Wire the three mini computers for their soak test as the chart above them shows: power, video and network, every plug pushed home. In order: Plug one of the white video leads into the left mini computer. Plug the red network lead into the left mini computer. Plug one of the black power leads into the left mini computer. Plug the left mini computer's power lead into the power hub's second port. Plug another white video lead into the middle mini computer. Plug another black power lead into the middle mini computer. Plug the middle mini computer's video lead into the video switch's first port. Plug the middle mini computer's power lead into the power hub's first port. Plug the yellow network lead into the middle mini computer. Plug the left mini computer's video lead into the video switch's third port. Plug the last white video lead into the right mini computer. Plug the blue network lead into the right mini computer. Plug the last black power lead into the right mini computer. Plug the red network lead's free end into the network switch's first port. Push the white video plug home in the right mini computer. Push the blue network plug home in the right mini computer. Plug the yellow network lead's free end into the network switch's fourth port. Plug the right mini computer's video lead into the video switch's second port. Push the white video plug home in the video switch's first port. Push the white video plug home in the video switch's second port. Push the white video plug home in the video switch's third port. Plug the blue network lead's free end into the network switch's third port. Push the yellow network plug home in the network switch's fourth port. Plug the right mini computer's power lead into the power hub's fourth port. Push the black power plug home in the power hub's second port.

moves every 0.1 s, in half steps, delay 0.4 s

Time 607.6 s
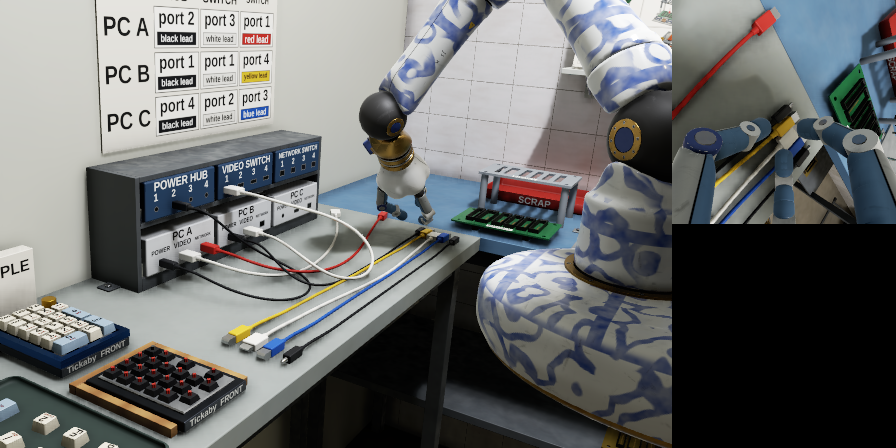C516 R536578543532575557594467491028t500478647i519511646m481511647e565467497

R500516503
R499510502
R492506504
R487504508
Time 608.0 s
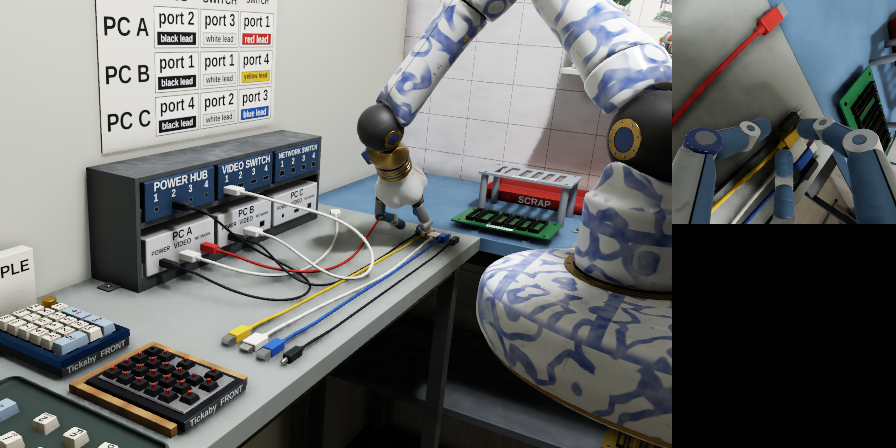C516 R536583545533575557594467490028t500478647i519511646m481511647e563471501

R483502510
R482500511m498499500
R482500511m497498500
R482500511
